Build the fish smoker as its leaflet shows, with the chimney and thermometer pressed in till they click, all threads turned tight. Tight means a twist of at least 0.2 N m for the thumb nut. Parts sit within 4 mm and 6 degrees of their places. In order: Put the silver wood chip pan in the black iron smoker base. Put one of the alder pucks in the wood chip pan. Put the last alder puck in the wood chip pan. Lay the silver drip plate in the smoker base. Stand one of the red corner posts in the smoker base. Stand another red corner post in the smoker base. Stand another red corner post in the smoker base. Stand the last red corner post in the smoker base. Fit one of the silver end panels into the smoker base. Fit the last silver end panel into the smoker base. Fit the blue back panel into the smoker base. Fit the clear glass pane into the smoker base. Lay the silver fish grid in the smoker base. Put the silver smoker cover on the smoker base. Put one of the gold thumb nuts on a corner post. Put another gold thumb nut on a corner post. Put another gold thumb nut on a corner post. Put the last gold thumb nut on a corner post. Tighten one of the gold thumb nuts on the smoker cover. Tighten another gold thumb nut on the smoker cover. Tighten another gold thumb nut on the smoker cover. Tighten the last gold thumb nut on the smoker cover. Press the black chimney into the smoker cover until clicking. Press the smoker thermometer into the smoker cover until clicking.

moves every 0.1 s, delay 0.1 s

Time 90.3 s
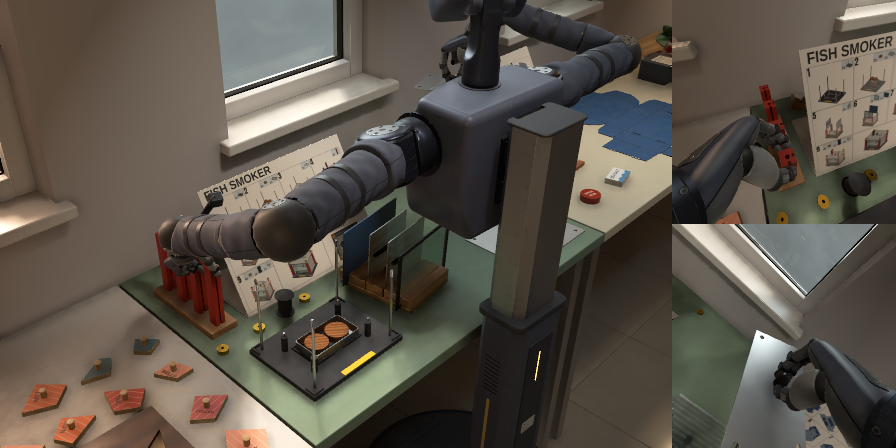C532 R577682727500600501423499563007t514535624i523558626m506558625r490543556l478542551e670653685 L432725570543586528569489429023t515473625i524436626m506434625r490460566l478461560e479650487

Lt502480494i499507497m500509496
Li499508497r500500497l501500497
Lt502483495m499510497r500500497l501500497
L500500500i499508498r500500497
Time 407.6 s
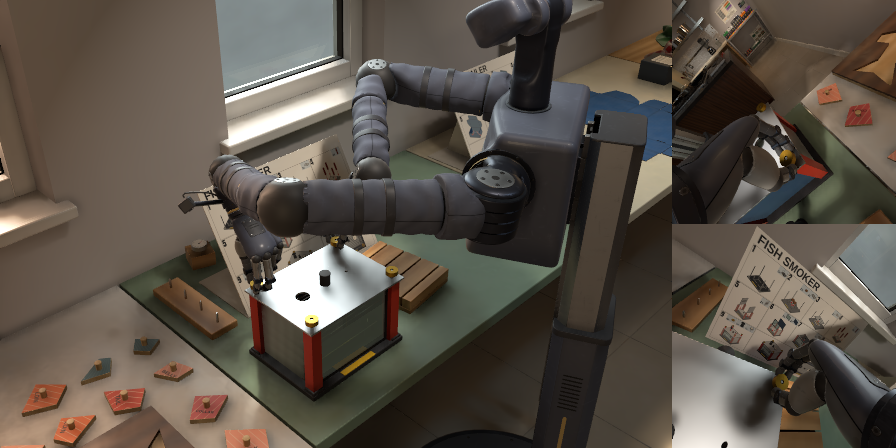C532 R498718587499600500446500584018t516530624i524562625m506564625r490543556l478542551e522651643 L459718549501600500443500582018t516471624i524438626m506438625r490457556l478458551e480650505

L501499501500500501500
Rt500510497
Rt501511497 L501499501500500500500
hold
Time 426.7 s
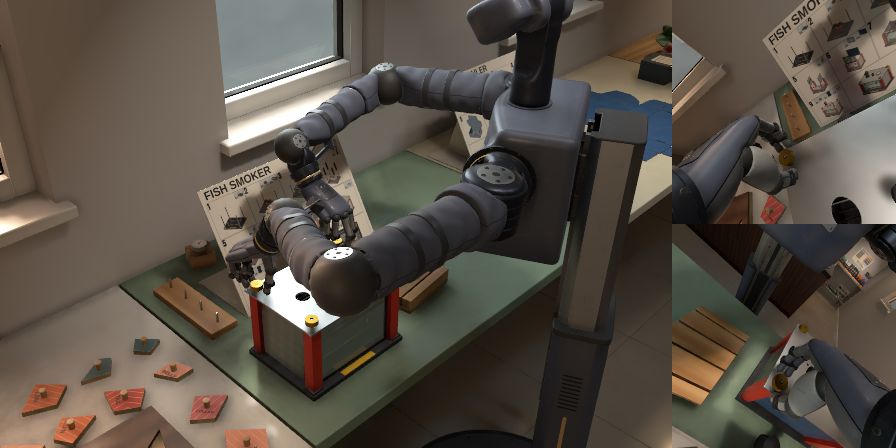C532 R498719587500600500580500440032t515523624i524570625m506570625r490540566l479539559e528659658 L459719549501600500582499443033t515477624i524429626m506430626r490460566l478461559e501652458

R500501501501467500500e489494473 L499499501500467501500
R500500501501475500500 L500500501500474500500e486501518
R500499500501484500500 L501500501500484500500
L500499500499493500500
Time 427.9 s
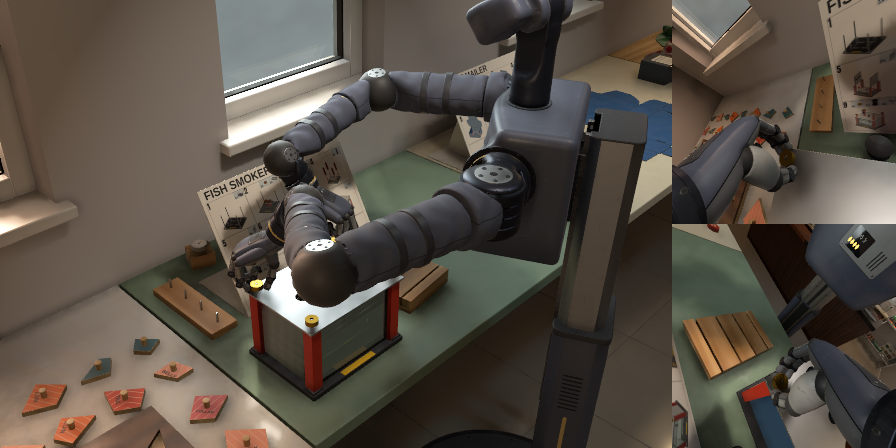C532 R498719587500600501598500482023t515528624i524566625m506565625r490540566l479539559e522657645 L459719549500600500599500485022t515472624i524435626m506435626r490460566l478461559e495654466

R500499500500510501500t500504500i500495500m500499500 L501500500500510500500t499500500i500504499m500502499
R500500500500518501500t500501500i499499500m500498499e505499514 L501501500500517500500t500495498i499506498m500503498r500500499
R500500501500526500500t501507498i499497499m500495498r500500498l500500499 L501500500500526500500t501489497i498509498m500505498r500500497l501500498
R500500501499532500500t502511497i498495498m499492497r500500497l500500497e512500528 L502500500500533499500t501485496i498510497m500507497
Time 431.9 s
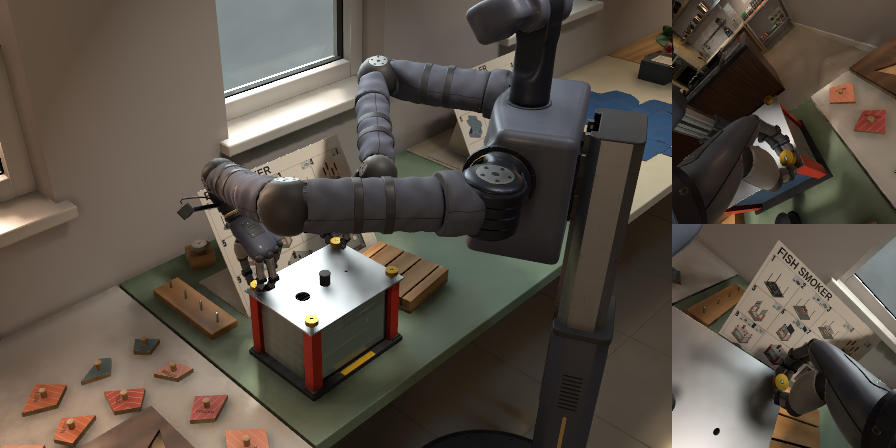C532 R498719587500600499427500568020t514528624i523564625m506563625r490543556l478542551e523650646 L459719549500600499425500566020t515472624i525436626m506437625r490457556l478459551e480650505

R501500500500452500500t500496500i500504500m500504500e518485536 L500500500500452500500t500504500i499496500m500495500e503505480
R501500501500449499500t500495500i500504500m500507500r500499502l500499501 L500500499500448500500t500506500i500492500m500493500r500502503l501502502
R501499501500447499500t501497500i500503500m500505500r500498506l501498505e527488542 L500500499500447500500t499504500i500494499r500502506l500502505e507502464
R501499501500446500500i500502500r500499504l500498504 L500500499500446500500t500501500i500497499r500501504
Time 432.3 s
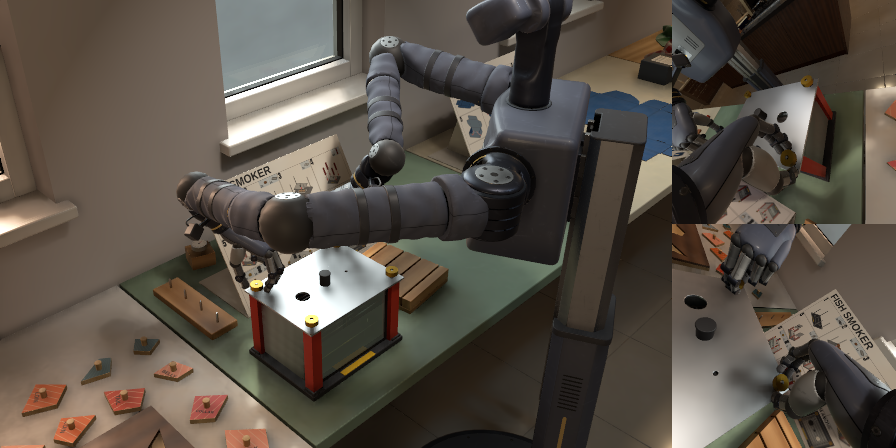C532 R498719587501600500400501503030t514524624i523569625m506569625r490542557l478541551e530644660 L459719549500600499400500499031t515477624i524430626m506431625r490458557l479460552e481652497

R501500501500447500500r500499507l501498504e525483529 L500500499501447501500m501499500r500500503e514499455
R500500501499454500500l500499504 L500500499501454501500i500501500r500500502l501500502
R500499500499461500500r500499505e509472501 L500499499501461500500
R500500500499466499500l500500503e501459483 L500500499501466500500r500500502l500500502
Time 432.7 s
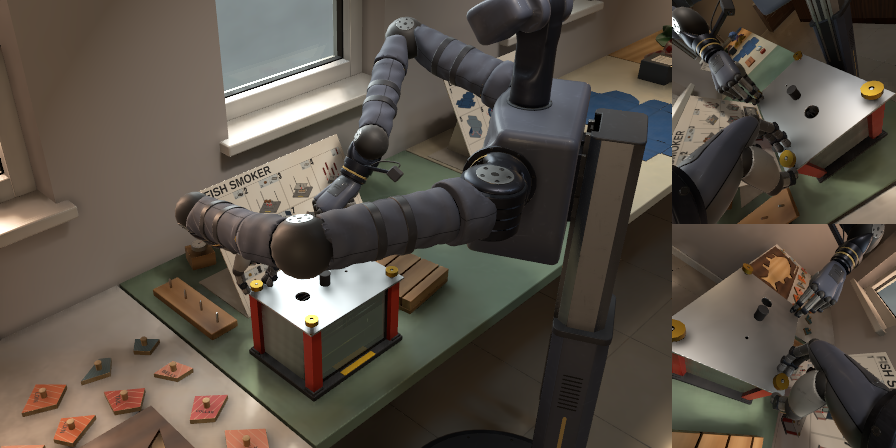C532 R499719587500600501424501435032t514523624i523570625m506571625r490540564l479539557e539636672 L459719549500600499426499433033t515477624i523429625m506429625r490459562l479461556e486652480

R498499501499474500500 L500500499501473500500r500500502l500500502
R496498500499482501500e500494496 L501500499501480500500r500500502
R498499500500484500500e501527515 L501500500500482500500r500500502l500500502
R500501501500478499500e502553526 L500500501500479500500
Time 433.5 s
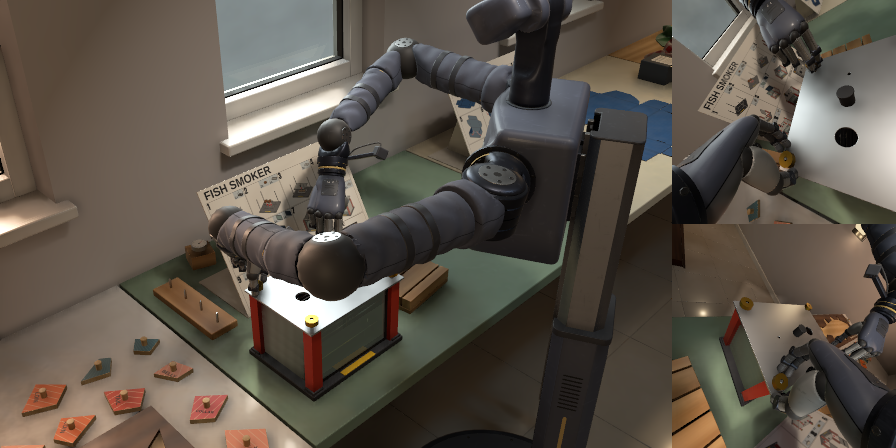C532 R498719588501600500492500400032t514523624i523570625m506571625r490540566l478539559e540650676 L459719549500600500496500400032t515477624i523430625m507429625r490460566l478461560e497650463

R500500499500468500500 L500500499500469500500e508485493
R499501500500469500500 L501500500500469500500e507490494
R499500501500470500500 L501500501500470500500e506502493
R500500500500470500500 L501500501500470500500e503513495
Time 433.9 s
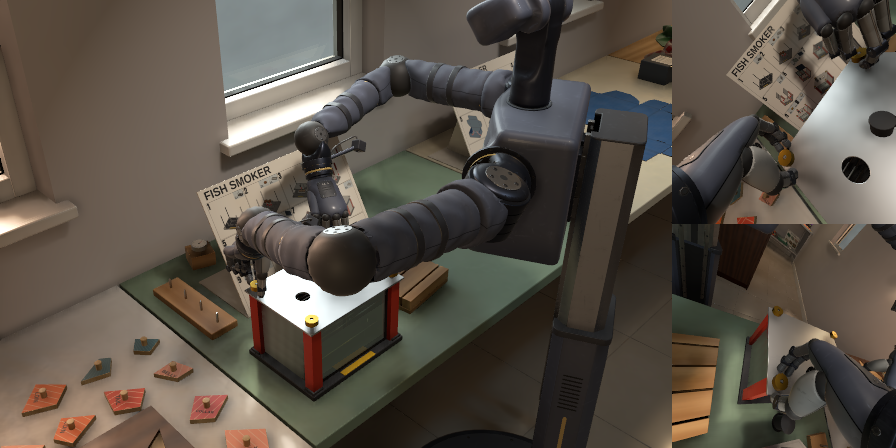C532 R498719588501600500538500407032t514523624i523570625m506571625r490540566l478539559e535658670 L459719549500600500541500409032t515477624i524430625m507429625r490460566l479461560e501644459

R500500499501467501500 L500500500500467500500e501518496
R500501499501464501500 L499500500500463500500e497523500
R500500499500463500500 L499499500500462501500e492521506
R499500500500463499500 L499499501500462501500
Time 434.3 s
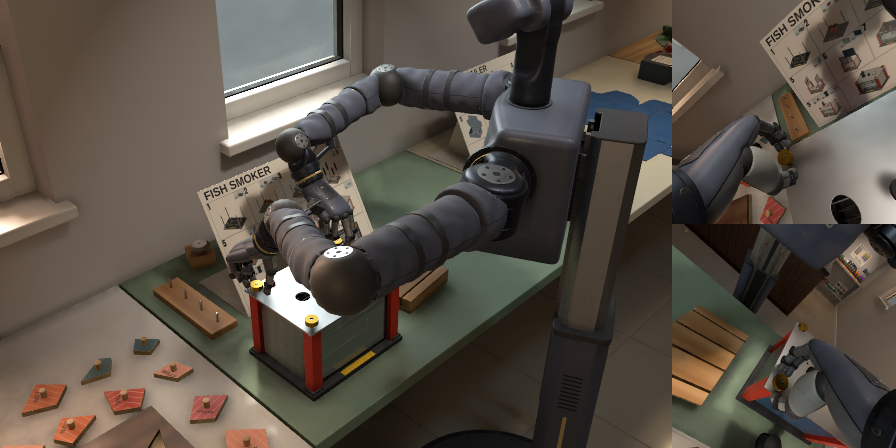C532 R498719587500600500578500438032t514523624i523570625m506571625r490540566l478539559e529660659 L459719549501600500580499440033t515477624i524430625m507429626r490460566l479461560e501652458

R499500500501466500500e487495470 L499500501500465500500
R500500500501473500500 L500500501500473500500
R500500500501482500500 L501500500499482500500
R501500500 L501500500499491500500
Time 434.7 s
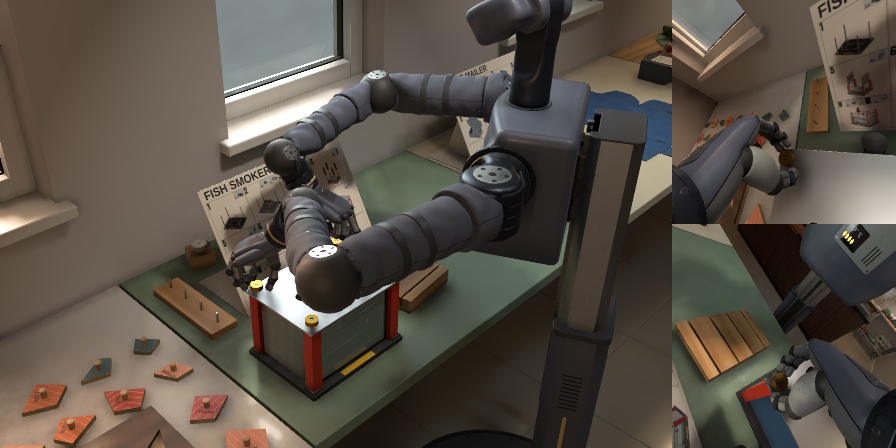C532 R498719587501600500598499479032t514523624i523570625m506571625r490540566l478539559e523659647 L459719549500600501598500482032t515477624i524430625m507429625r490460566l479461560e496656464

R501500500500498501500
R500500501
hold
Rt501504500i500497500m500495500 L500499500t500496500i500504500m500505500
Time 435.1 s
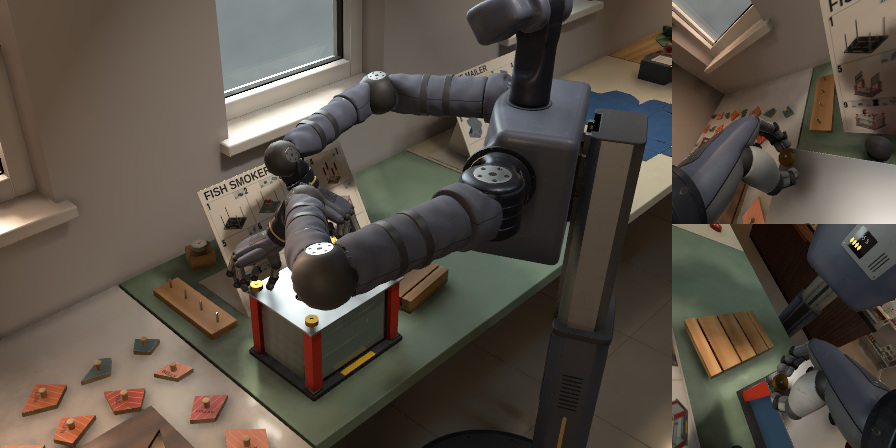C532 R498719587500600500599500483032t514523624i523570625m506571625r490540566l478539559e523659645 L459719549500600500599500487032t515477624i524430625m507429625r490460566l479461560e495656466

R500499500500501500500 L500499500500501500500
R500499501500502500500i500497501m500495500 L500499500500502500500i500504500m500505500
R500499501500502500500t500503501i500497501m500495500 L500499500500502500500t499497500i500504500m500506500
R501500500500504500500i500496500m501495500 L500499500500503500500t499497500i500504500
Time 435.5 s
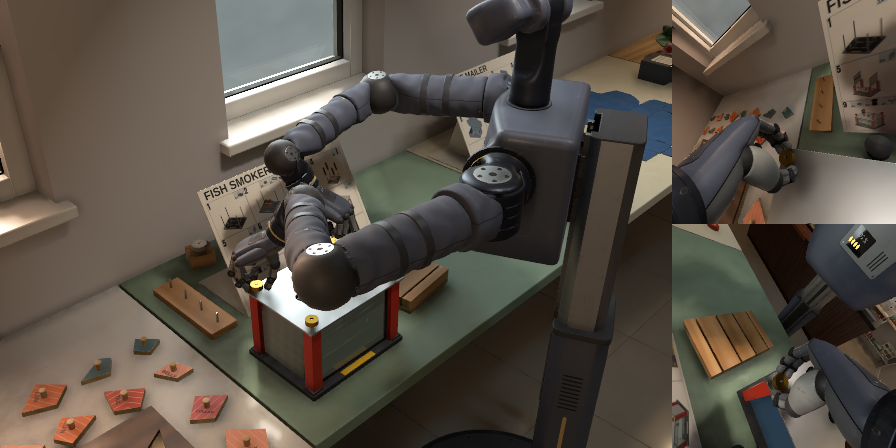C532 R498719587500600500598500482025t515527624i523567626m506566625r490540566l478539559e523659646 L459719549500600500599500485024t516473624i524434625m507434626r490460566l479461560e495656466

R500500500500509500500t500503501i500494500m501500500e502496506 L500500500500508500500i500505500m500500499
R500500500500515500500t500505500i500494500 L501500500500516500500t500497500i500505500
R500500500500523500500t500503499i500499499m500497499 L501500500500524500500t500499500i500501500m500504499
R500500500500530500500t500507498i499497498m499493498r500500499l500500499 L500501499500530500500t501494499i499502499m499507499r500500499l500500499
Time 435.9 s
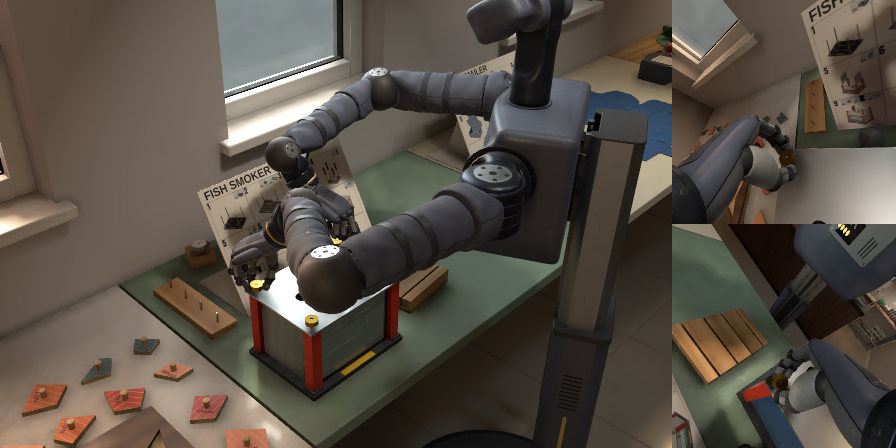C532 R498719587500600501594500465020t515529625i524563626m507566626r490540566l478539559e524658648 L459719549500600500595500468020t515471624i524437626m507434625r490460566l479461560e497655463

R500500501500535500500t501511497i499496498m499492498r500500497l501500497e513500529 L500501499500535500500t500489497i499505498m499509498r500500497l500500497e513494483
R500500501499537500500t501511497i499495499 L500501499500537499500t500487496i499507498m499508497
R500500500499537500500t502512496i499494498m500492497r500500497l501501497 L500501499500537499500t499487496i499508498m500509497r500500497l501500497
R500500500500535500500t502513496i499493498m500491497r500500497l501501497e517495527 L500501499501536500500r500500497l501499498
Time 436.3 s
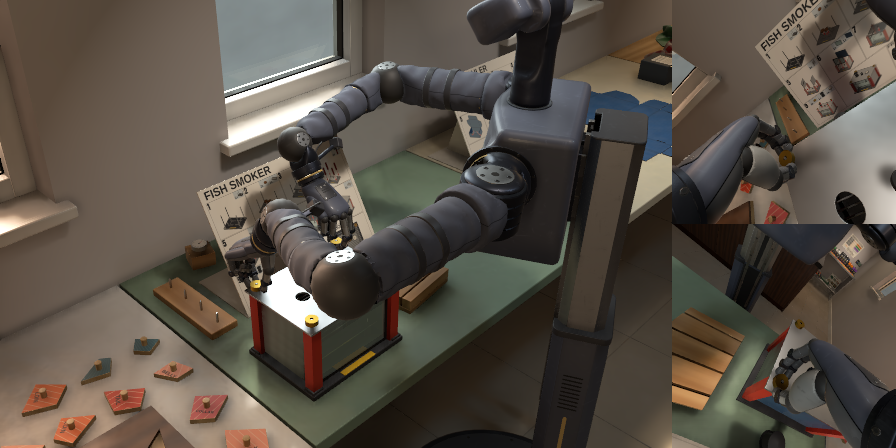C532 R498719588501600500563500422018t515531624i524563625m506564626r490540563l479539557e529659660 L459719549501600499566499425017t516469624i524438625m506437625r490460563l479461557e502653458

R500500500500534500500t501511497i499495499m500493497r500500497 L500500499501535500500i499507498l501499498
R499500500500535501500r500500497l500500498e517487524 L499500499501534500500t499487496i499506498r500500497l500500498
R500500501500535501500r500500497l500500498 L499500499500535500500
R500499501499534500500t500510497l500500498e510491511 L499500500500534499500m500508497r500499497l500500498e490514512
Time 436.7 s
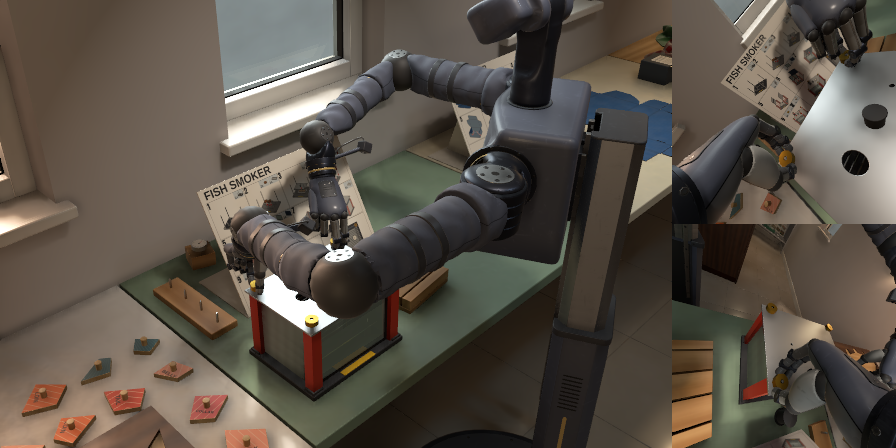C532 R498719587500600501515501401018t515531624i524563626m507564626r490540560l479540554e536655671 L459719549500600500520500402017t516470624i524438625m506437626r491460560l479460554e501653458

R499500500499532500500t501511497i499494498m499492497r500501498l500501498e510470509 L499500500500533499500
R499500501500531501500t501510497i499495498m499493497 L499500500500532500500
R499500501501530500500r499501499e502455493 L499500500500530500500t498487496r499499499l500499499
R499500501500527500500t500512496m500493497r499501499l500501499e500463489 L499500500500527499500
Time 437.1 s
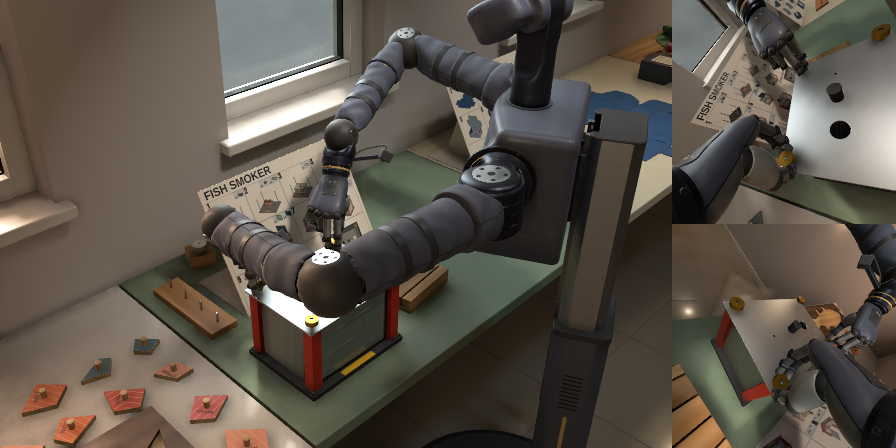C532 R498719587500600500468500405018t516531624i524563625m506564625r491541558l479541552e541644675 L459719549499600500472500404017t516470624i524438625m507437626r491459558l479460553e497658464

R500500501500525500500t500511497m500493498e501485496 L499500501500525499500
R501500500500526499500t500512497r500501499e502514507 L499500501500527500500r500499499l500499499
R500500500500532500500t500509498r500501499e502540513 L499500501499532500500
R499500501500537500500t501511497m500492497r500502499e499544509 L499500501499536500500
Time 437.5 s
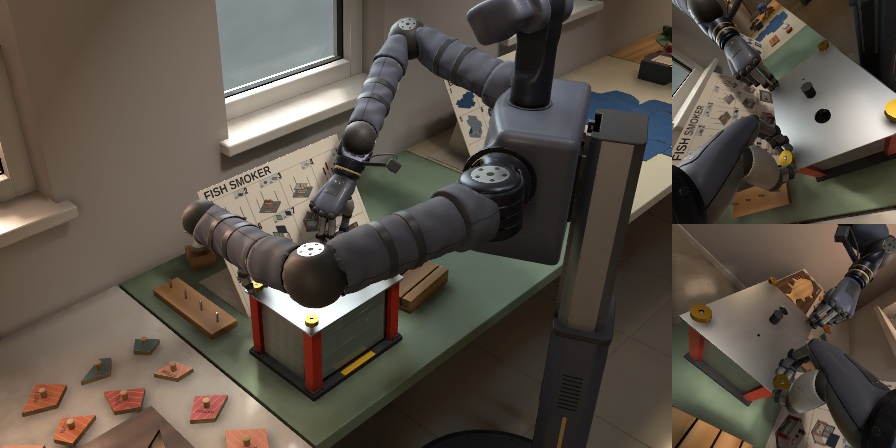C532 R499719587501600500434501425018t514531624i523563625m506564626r490541557l478541551e541637674 L459719549500600500436500423017t516470624i524438625m507437626r490458557l478459552e491659472

R499500501500542500500t502513497i499494499m500491497 L499500501499541500500
R499500501501548500500t501514496 L499500502500547500500e484496540
R499500501500552501500 L500500502500551500500
R500500501500552501500i499494498e473514462 L500500502499552500500e489495538
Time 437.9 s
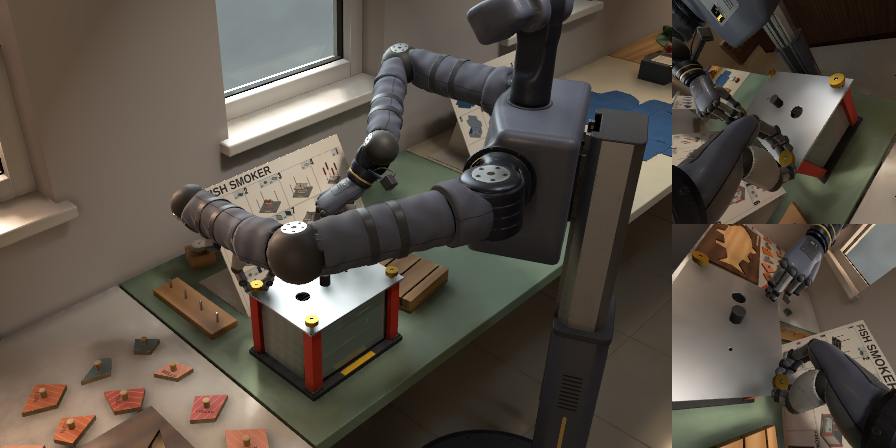C532 R498719587501600500402501482018t515531624i523562626m507564626r490543556l478542551e537652672 L459719548500600501402500478017t516470624i524439625m507437626r490458556l478458551e484659486

R500500501500551500500e473509456 L500500503499551500500e491493535
R500500501501550499500t500514496e476507456 L500500503499551501500e493483529
R500500501501546499500t500513496e480497458 L501500502499546501500e496479523
R501500501501539500500t501515495e485485464 L501500502499539500500e498484516
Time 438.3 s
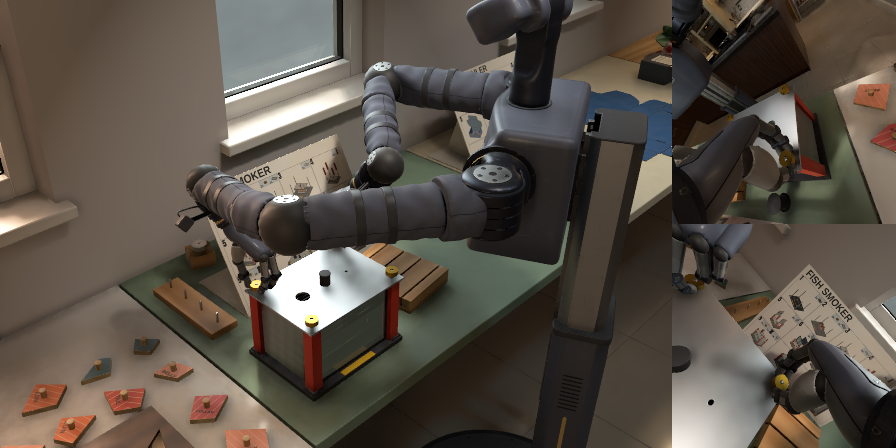C532 R498719587500600499416501554017t515530624i523562625m507564626r490543556l478542551e527657656 L459719549500600501414499551017t516470624i524439625m507437626r490458556l478458551e480655500

R501500501501530500500t501514496i499496499e490481472 L501500503499531500500t497486496m500507498r500499499e499484513
R501500501500522500500t500510497i500497499m499494497 L501500502499523501500
R501499501500514500500e497497490 L502499502500514501500
L502500502
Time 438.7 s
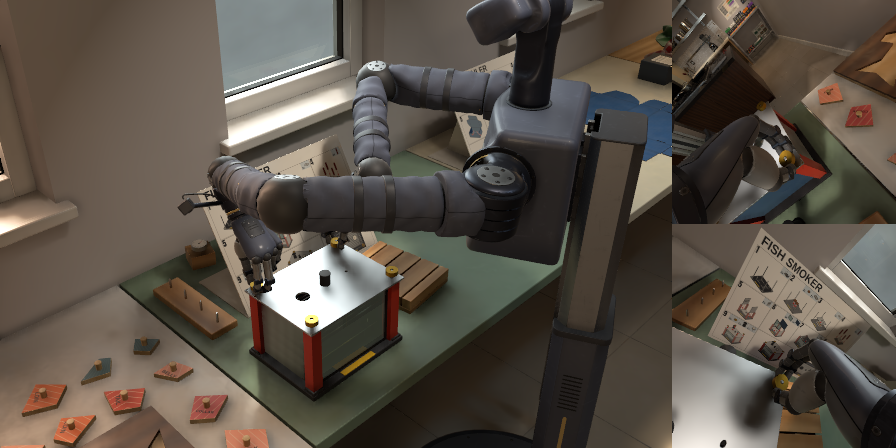C532 R498719587499600500445500583018t515530624i524562625m506564626r490543556l478542551e522652644 L458719549500600500442500581018t515470624i524439625m507437626r490457556l478458551e480648506

Ri499497499
hold
L501499501500500500500
hold
hold
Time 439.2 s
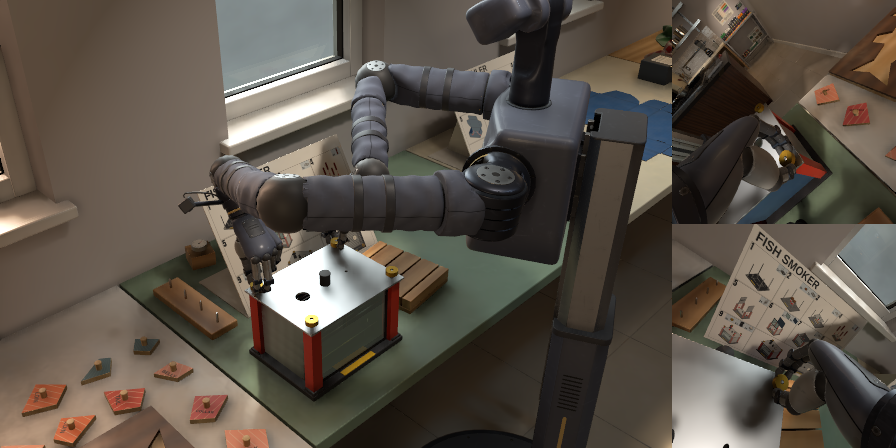C532 R498719587500600500447500585018t514530624i524562625m506564625r490543556l478542551e522651642 L458719549500600501444500583017t515470624i524438625m507437626r490457556l478458551e480648505

hold
hold
L501499501500500500500
hold
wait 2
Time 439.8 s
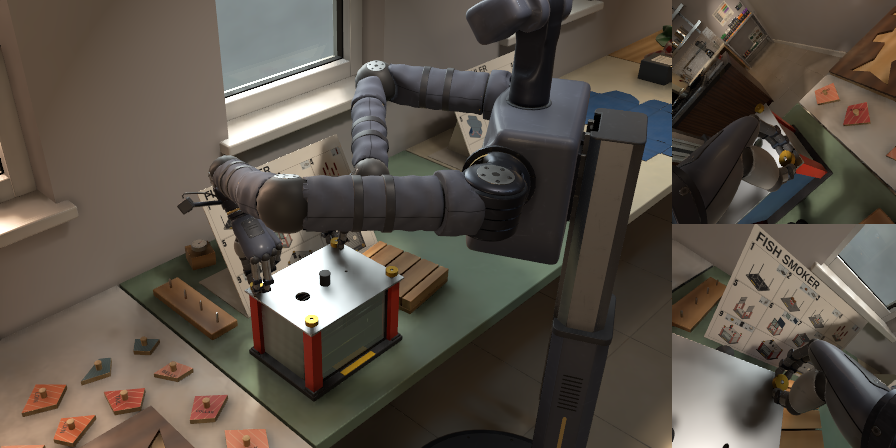C532 R498719587500600500447500585018t514530624i524562625m506564625r490543556l478542551e522651642 L458719549501600501444500583017t514470624i524439625m507437626r490457556l478458551e480648505

R501500501500494500500t501506499i500498500m500496499 L502500501499493501500t499492498i500503499m499505498
R501500501500486500500t500501500i500499500m500499500 L502500502499486501500t500499500i500501500m500501500
R501499501500477500500t500499500i500501500m500501500 L502500502500477501500t500501500i500499500m500499500
R501500501500469500500t499498500i500503500m500503500 L502500501500469501500t500502500i500497500m500498500
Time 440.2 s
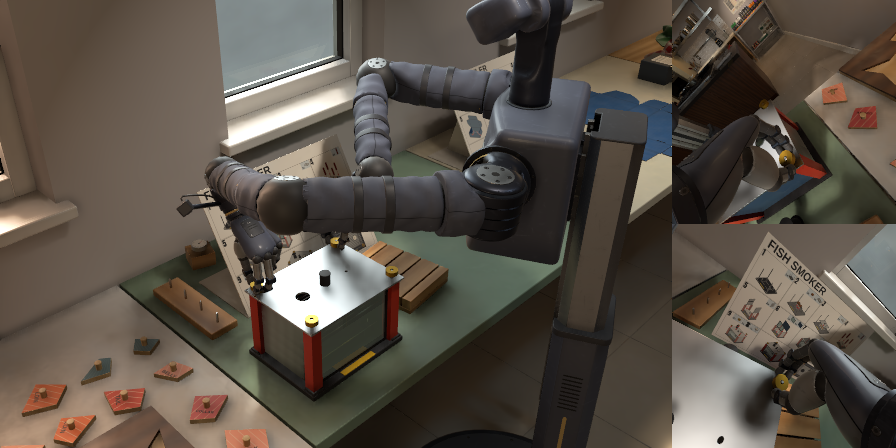C532 R498719587500600500435500576019t515529625i524563625m506564626r490543556l478542551e522650644 L458719549500600500433500574019t514471624i524438625m507436627r490457556l478458551e480649505

R501500501500460500500t499497500i500504500m500504500e513484529 L501500501500459500500t500503500i499496500m500497500e500505487
R500500501499452500500t499495500i500506500m500506500r500499501l500499501 L500500500500452500500t500506500i500493500m500493500r500501501l500501501
R500500501499448500500r500499502e523486541 L499500499500449500500t501505500i499494500m500494499r500501502l500500503e506504474
R501500500500447500500r500498506l500499504 L500500499500447500500t501503500i500496500m499497499r500501505l500501503
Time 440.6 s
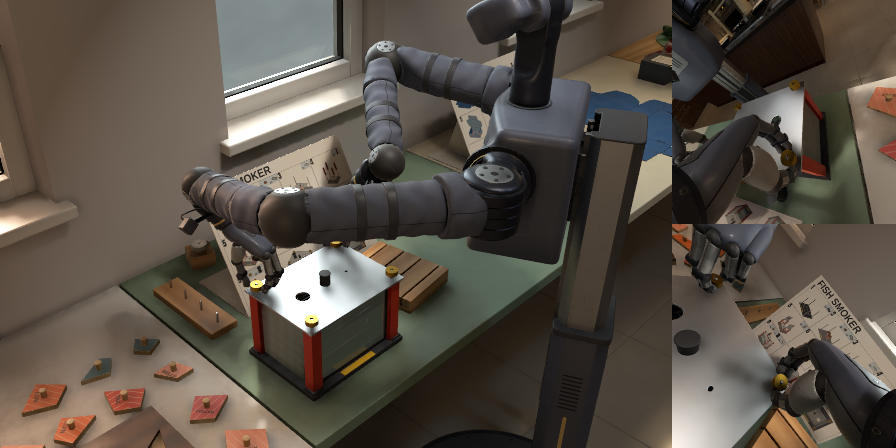C532 R498719587500600500403500523029t515525625i524568625m506569626r490542556l478541551e527645656 L459719549500600500402500519029t514475624i524432626m507431626r490458556l478459552e480652500

R501499500500446500500r500499504l500499504e528487537 L500500499500446500500r500501504l501502506e510501458
R501500500499447500500t501500500i500501500r500499507l501499506 L500500498501447500500r500501507
R500499500499454500500e517478515 L500499499501454500500l500500503e517498461
R500499500499462500500r500499503l501499504 L501500499501462500500r500501504l500500502
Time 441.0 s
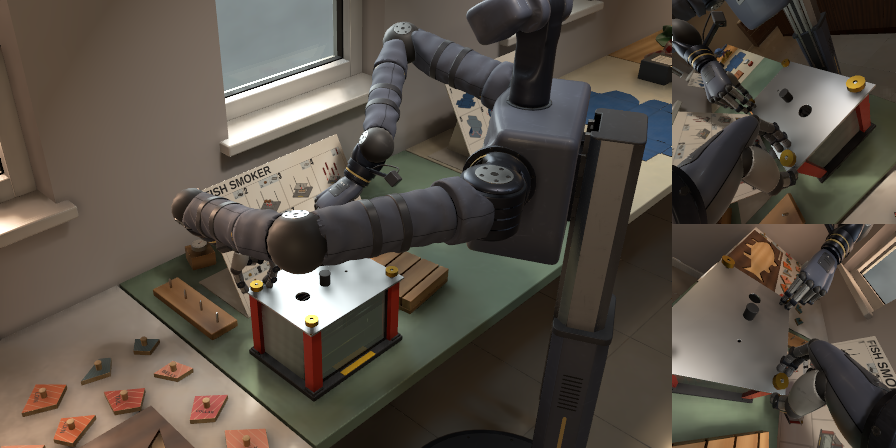C532 R499719588501600501415501447032t515523625i524570625m506571625r490541563l478539557e538639671 L459719549500600499417500444033t515477624i524429626m506429626r490459563l479461558e485653484

R500500500499466499500r500500502l500500502e501460483 L500500499500467501500r500500502
R499499500499473499500e499466481 L500500499500473501500
R497499500499480501500 L500500499501479500500
R498500500499482501500e501526515 L500500500501481500500
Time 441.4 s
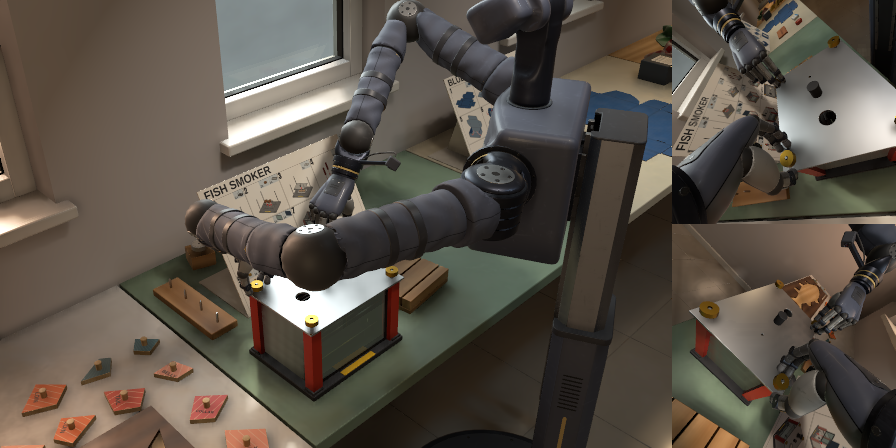C532 R498719587501600501447501415032t515523625i524570625m506571625r490540566l479539560e540625667 L459719549500600499451499413033t515477624i524429626m506429626r490460566l478461559e491651472

R499500501500477500500e503556528 L501500501500477500500
R500500502500471500500e502566523 L501500501500472500500
R500500502500469500500e500559511 L501500500500470500500
R500500500500468500500 L500499499500470501500e512488486
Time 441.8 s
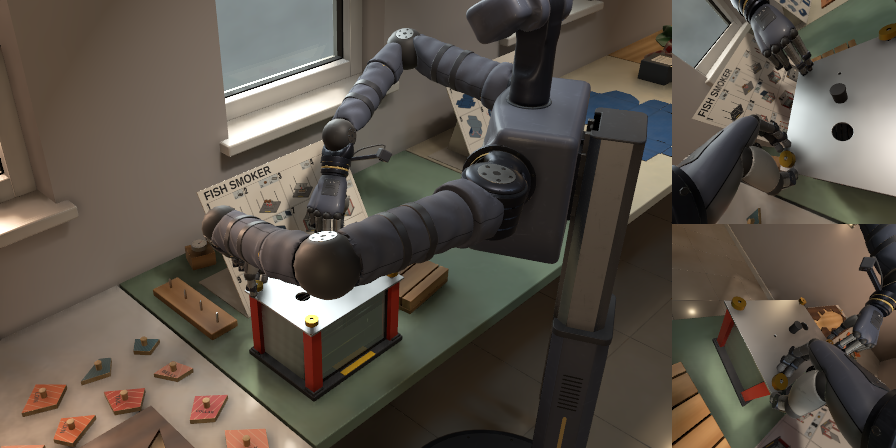C532 R498719588500600500482500402032t515523625i524570625m506571625r490541566l478539560e540644675 L459719549501600500486500401033t515477624i524429626m506429626r490460566l478461559e496650465

R500500499500468500500 L500500498500469501500
R499500499500468500500 L500500499500468500500e508484493
R500501500500469500500 L501501500500469499500e506491495
R500500500500470500500 L501500502500470500500e505504494
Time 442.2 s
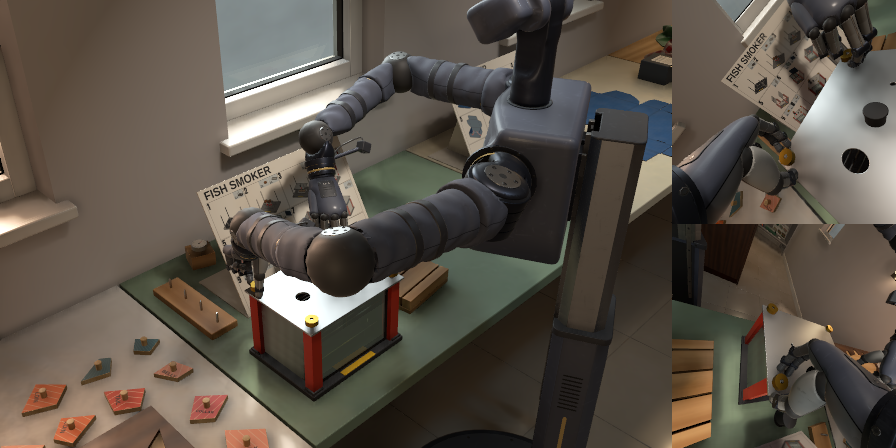C532 R498719587501600500529500404032t515523625i524570625m506571625r490541566l478539560e537657671 L459719548500600500532500405033t515477624i524429625m506429626r490460566l478461559e500645460

R500500500500469500500 L501500501500469500500e503515495
R499500499501467500500 L500500499500466500500e501520497
R499500499501464500500 L499499499500463501500e497522501
R500500500500463500500 L499499500500462501500e491519508
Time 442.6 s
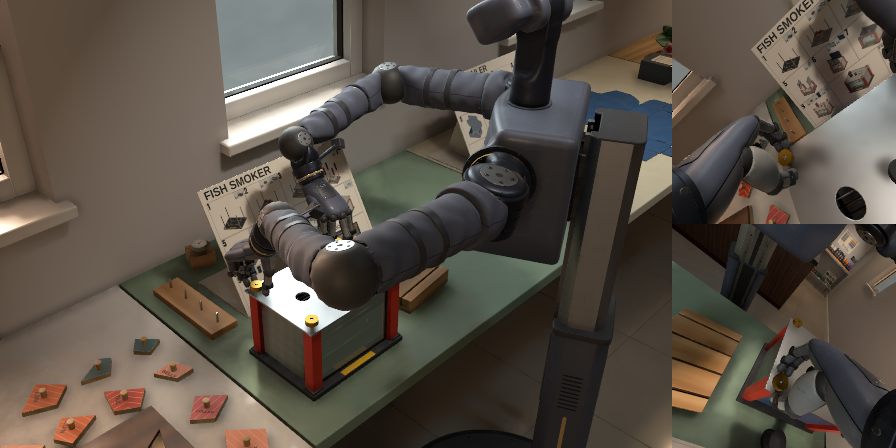C532 R498719587501600500570500429032t515523625i524570625m506571625r490541566l478539560e530659661 L459719549501600500573499431033t515477624i524429625m506429626r490460566l478461559e502649458

R500500500500463500500 L499499501500462500500
R500501500501467501500e489494473 L500500502500467500500
R500500500501474501500 L500500501499474500500
R500500500501484500500 L500500500499483500500
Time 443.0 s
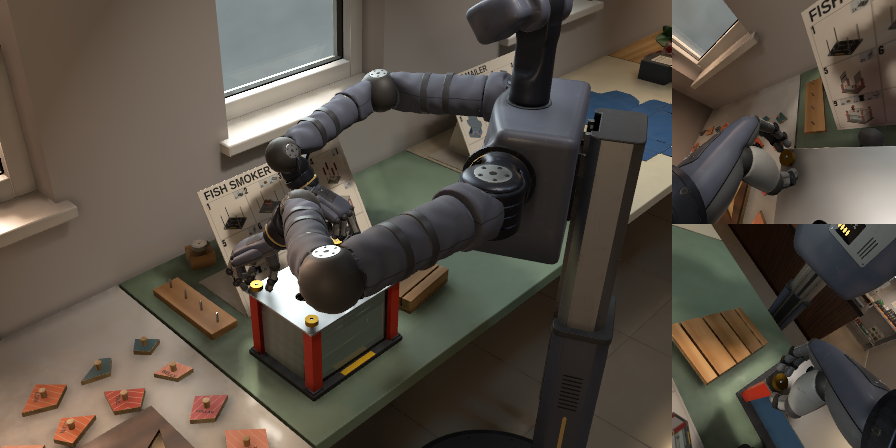C532 R498719587500600500596500473032t515523625i524570625m506571625r490541566l478539560e524659649 L459719549500600501597500476033t515477624i524429625m506429626r490460566l478461559e497655463

hold
R500500500500499500500
hold
L501500501500500500500
hold
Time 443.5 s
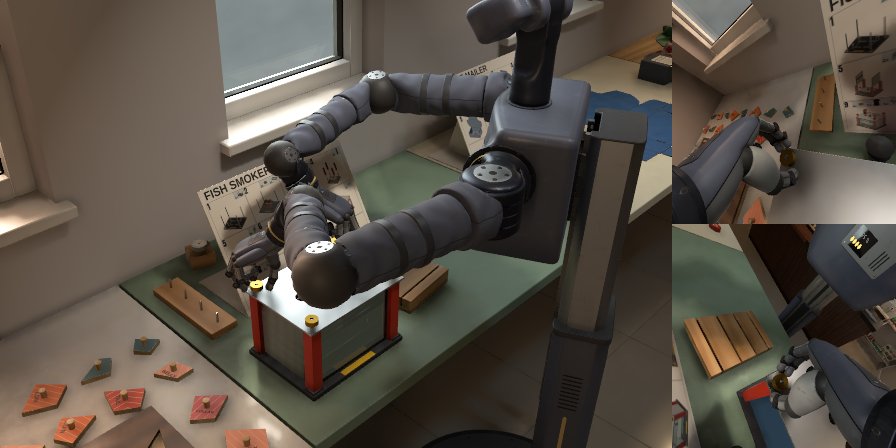C532 R498719587500600500599500483032t515523625i524570625m506571625r490541566l478539560e523658645 L459719549500600500599500487033t515477624i524429625m506429626r490460566l478461559e495655466

L500500500
Rt500506500i500495500m500495500 Lt500495500i500505500m500506500
R500499500500501500500 L500500500500501500500
Rt500506500i500495500m500495500 L501500500500502500500i500506500m500506500
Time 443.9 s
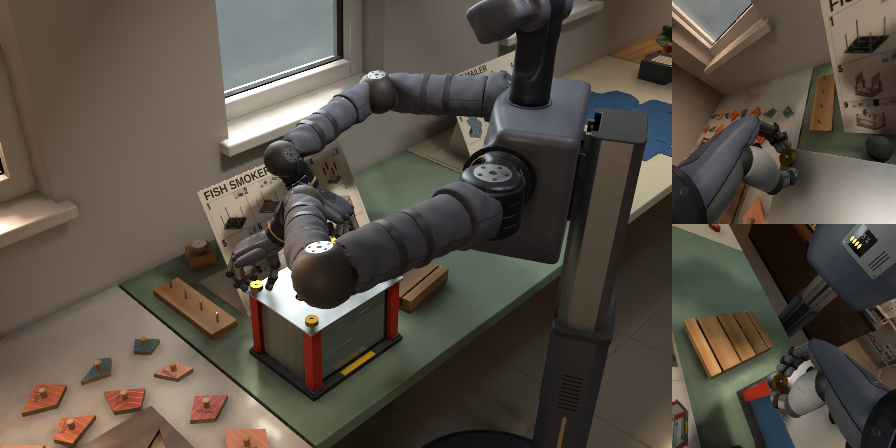C532 R498719587500600500598500483027t515526625i524568625m506568626r490541566l478539560e523658645 L459719549500600500599500486028t515475624i524432626m506432626r490460566l478461559e495655466

R501500501500502500500t500505500i500495500m500495500 L501500500500502500500t500496500i500506500m500506500
R501500501500505500500t500505500i500495500m500494500 L501500500500504500500t500496500i500506500m500506500
R500500500500510500500t500500499i500494500m500500499e503498508 L500500500500510500500t500496500i500501499m500501499
R500500500500517500500t500504498i499498499m500497498 L501500500500518500500t500498499i500503499m500503498
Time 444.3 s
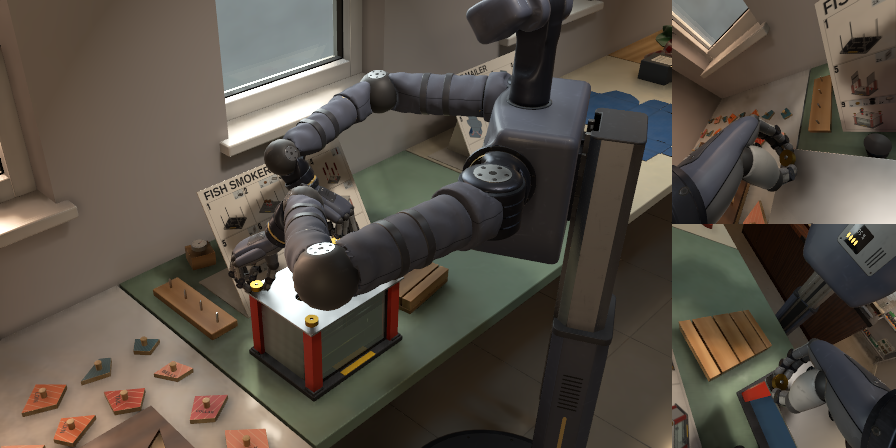C532 R498719587500600500597500477019t515530625i524563626m506564626r490541566l478539560e523659646 L459719549500600500598500481020t515471625i524437626m506437626r490460566l478461559e495655465

R500500500500525500500t501510497i499496498m500495497r500500498l500500498 L501500500500525500500t500492498i499505499m500505498r500500498l501500499
R500500500500531500500t502514497i498495498m500493498r500500497l501500497e511501525 L500500500500531500500t500488496i499509498m500508497r500500497l501500497
R500500501500535500500t502511498 L500500500500535500500t500487496m500509497
R500500500499537501500r500500497l501501497e516498531 L501500499500537500500t500486496i499508497r500500497
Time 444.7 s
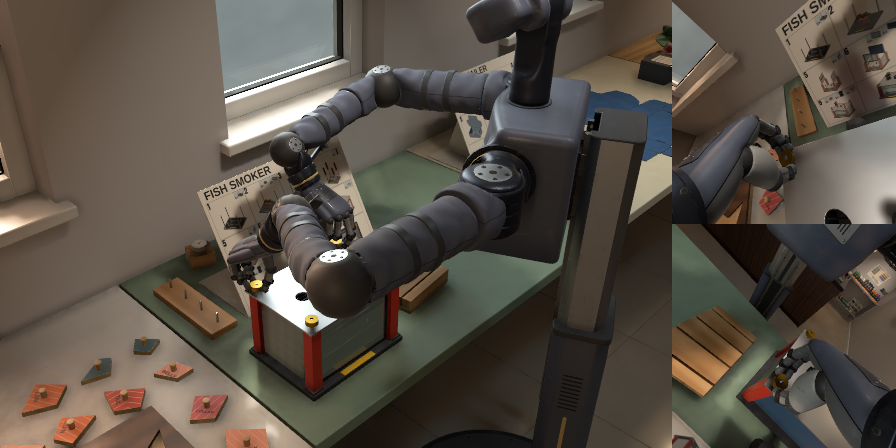C532 R498719587501600501581500441018t515531624i524564626m506564625r490540564l479539557e526659654 L459719549500600499583499444018t516470624i524438626m506437626r490460564l479461557e500654459

R501500500499536501500t501510497r500500497 L501500499501537499500r500500497l500500498
R500500500500535500500t501512497i499493498l500500498e517494527 L500500499501535499500l500500498
R500500500500534500500t501514496i499492498m500493498r500500497l500500498 L500500500501534500500r500500497l500499498
R500500500499534500500m500493497l500500498e516488523 L500500500500535500500
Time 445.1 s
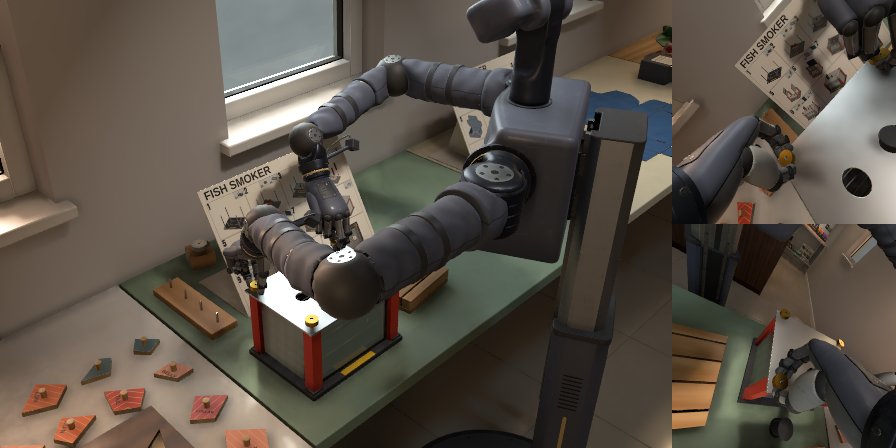C532 R498719587500600501538501408017t515531624i524563626m506564625r490540561l479540555e533657667 L459719549500600500542499409018t515470624i524438625m506437626r491460561l479460555e502653457

R500500500499535500500r500501497l500501498 L500499500500535500500t501486496i498507498r500499497l500499498
R500500500500534500500l500501498 L500500500501534500500e490512512
R500500500500532500500r500501498e509467507 L500500500501533500500t501488497i499506499l500499498
R500500500500531500500 L500499500500532500500t500490498i499505499m500506498r499499498
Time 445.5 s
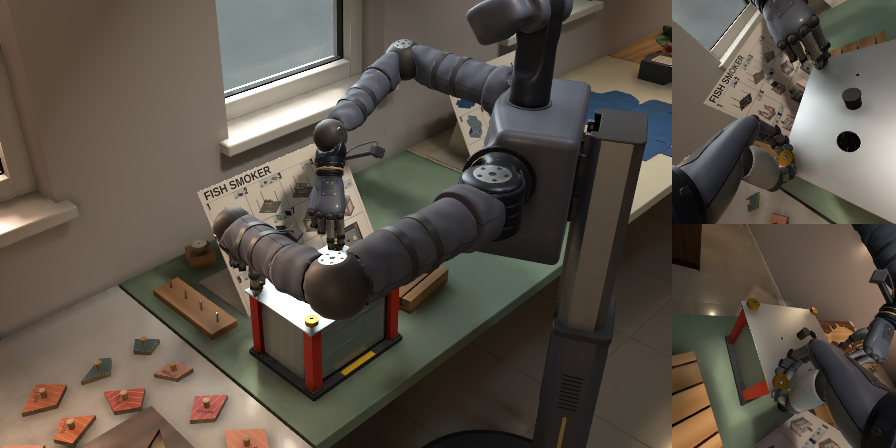C532 R498719587500600500488500401017t515531624i524563626m506564625r490541558l478541552e539650675 L459719549500600500493500400018t516470624i524438625m506438626r491459558l479459552e499656461

R500500500500530500500 L500500500500530500500
R500500500500527500500m500493498r499501499l500501499e500467490 L500500500500526500500r499499499l500499499
R500500500500524500500e501488497 L500500500500524500500r500498499
R501501500500526500500e502518508 L500500500499527500500
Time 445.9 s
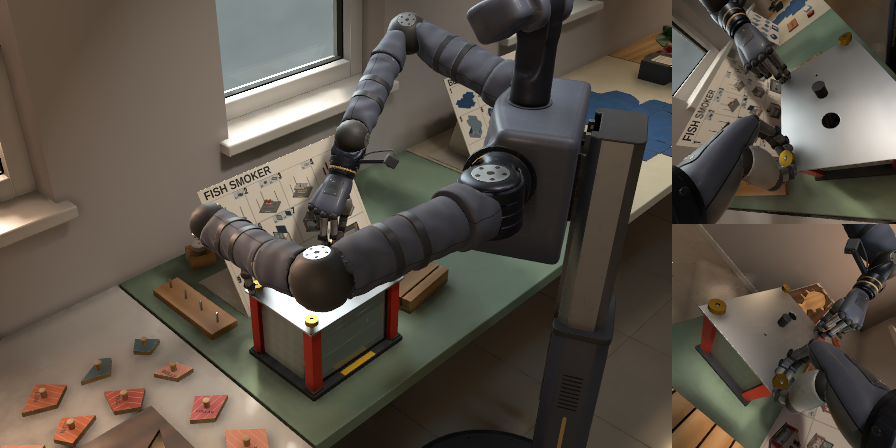C532 R498719587501600501449501414017t515531624i524563626m506564625r490542557l478542551e540634672 L459719549500600500452500412018t515471625i524438626m506437626r490458556l478458551e493658468

R501501500500532500500e502544515 L500500501499532500500
R500500501499538500500 L499500501500536500500
R499500501500544500500 L500500501500543500500
R499501500501549500500 L500500501500549500500t500487496i499506498e484497541
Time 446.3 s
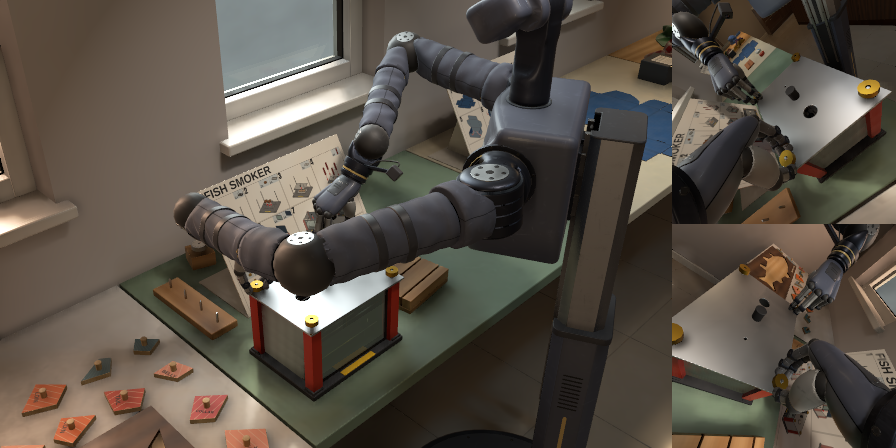C532 R499719587501600499414500449017t515532624i524563626m506564626r490542556l478542551e541646676 L459719549500600500415500447018t516471625i524438626m507438626r490457555l478458551e487659479

R499501500500552500500 L500500501499551500500t500485496i499507498m499507497
R500500500500553501500 L500500501499551501500t500485495e489494537
R500500500501552500500e473511457 L500500501499551500500
R500501500501550500500e477509457 L500500502500550500500e493485529
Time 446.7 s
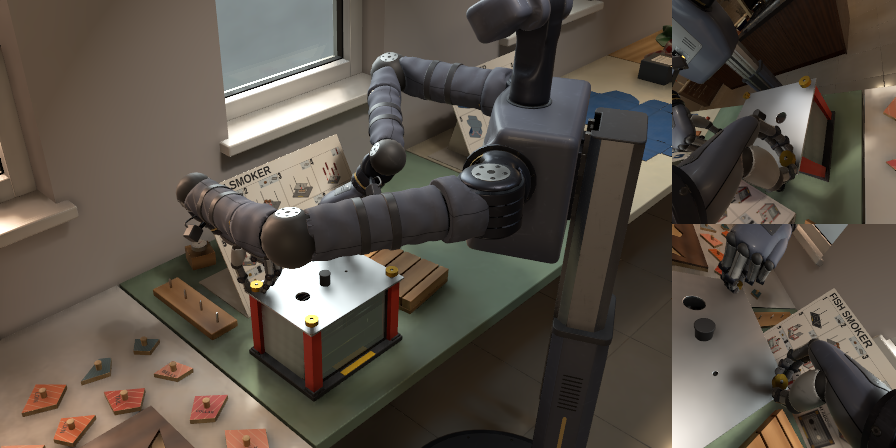C532 R498719587500600499403500524017t515531625i524562626m506563626r490542556l478542551e531654664 L459719549500600500402500520018t516471624i524438626m506438626r490457555l478458551e481658495

R500500500501544500500t503515495r500501499e482504462 L500500502500544501500e496480520
R500500501501538499500 L501500502500538501500
R500500501500529499500e491484474 L501500502499529500500e500486510
R501500501500521500500e493474480 L501500501499521500500e500482509
